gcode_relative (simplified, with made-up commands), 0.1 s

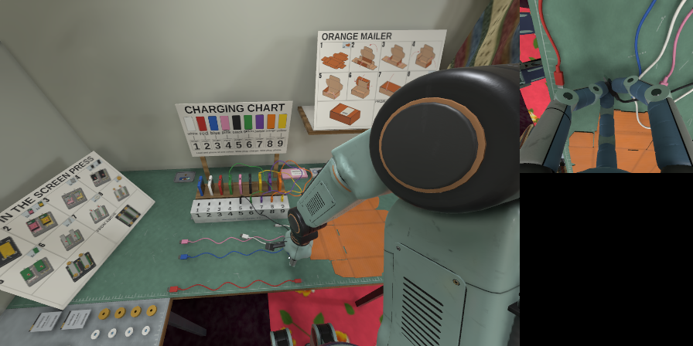R 288 56 38, 1 0 -100, 89 -45 1, 2, tips 0 -5 147, 13 8 146, -5 4 147. Base. Camera 55 201 695, 70 -8 -71, -12 -99 0

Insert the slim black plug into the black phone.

G91 G1 X-1.2 Y-6.1 Z0.9 A0.0 B0.0 C10.3 S0.0
